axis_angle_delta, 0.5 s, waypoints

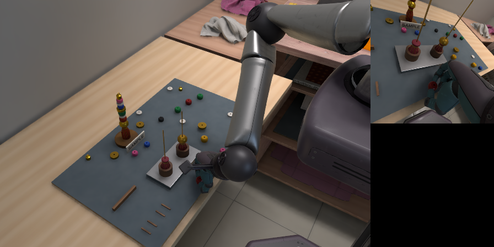R 363 114 782, 11 13 -98, 75 -66 0, 8, tips 17 30 106, 18 62 108, 6 44 69, -10 40 62, -21 39 55. Base. Camera 60 566 1512, 45 -58 -68, -79 -61 -1

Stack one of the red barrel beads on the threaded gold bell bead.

position: 4.7 -4.6 11.7; gripper: 0.0; thumb: 0.0 0.5 -0.2; index: 0.1 -0.7 -0.3; middle: 0.0 0.0 -0.5; ring: 0.0 0.1 -0.4; little: 0.0 0.0 -0.3
base: 0.0 0.0 0.0
